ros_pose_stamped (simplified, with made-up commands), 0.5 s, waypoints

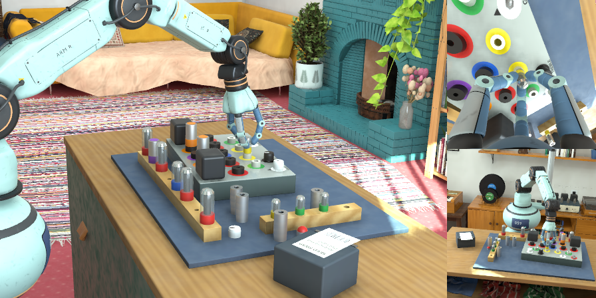R 654 214 108, 21 -2 -98, 41 -91 11, 14, tips 0 -15 146, 14 8 146, -13 7 146. Base. Camera -61 -1370 646, 36 88 -31, 93 -37 1
pose: {position: {x: 0.6542, y: 0.2144, z: 0.1077}, orientation: {x: 0.971, y: 0.215, z: 0.100, w: 0.035}}
gripper: {position: 0.0142}
thumb: {thumb_x: 0.0000, thumb_y: -0.0146, thumb_z: 0.1455}
index: {index_x: 0.0139, index_y: 0.0078, index_z: 0.1458}
middle: {middle_x: -0.0129, middle_y: 0.0073, middle_z: 0.1458}
base: {forward: 0.0000, left: 0.0000, turn_left: 0.000}

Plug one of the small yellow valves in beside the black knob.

pose: {position: {x: 0.6544, y: 0.2140, z: 0.0933}, orientation: {x: 0.971, y: 0.215, z: 0.098, w: 0.035}}
gripper: {position: 0.0338}
thumb: {thumb_x: 0.0000, thumb_y: 0.0178, thumb_z: 0.1220}
index: {index_x: -0.0238, index_y: -0.0142, index_z: 0.1110}
middle: {middle_x: 0.0258, middle_y: -0.0153, middle_z: 0.1082}
base: {forward: -0.0001, left: 0.0002, turn_left: 0.000}
